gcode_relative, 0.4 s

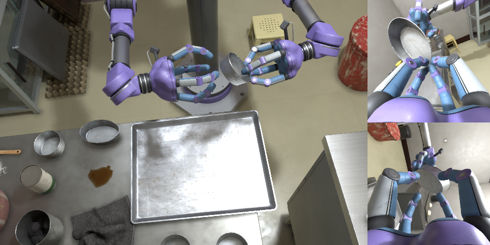R 640 -116 289, -5 99 -13, 79 12 60, 71, tips 0 -45 178, 45 0 178, 0 45 178, -46 0 178. L 629 10 224, 7 -99 -9, -96 -9 26, 11, tips 0 17 177, 10 -1 179, -3 -13 176, -4 2 176. Camera 1230 -235 1094, -48 1 -88, 20 97 -10

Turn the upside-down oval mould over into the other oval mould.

T1 G91 G1 X16.1 Y-19.6 Z4.7 A-11.7 B-10.4 C4.7 S53.3
T1 M100 (thumb) 0.0 4.9 -1.2
T1 M100 (index) -6.1 0.0 -1.3
T1 M100 (middle) 0.0 -6.2 -1.3
T1 M100 (ring) 6.2 0.0 -1.3
T2 G91 G1 X28.7 Y10.8 Z-0.8 A11.8 B-5.0 C-0.2 S0.0
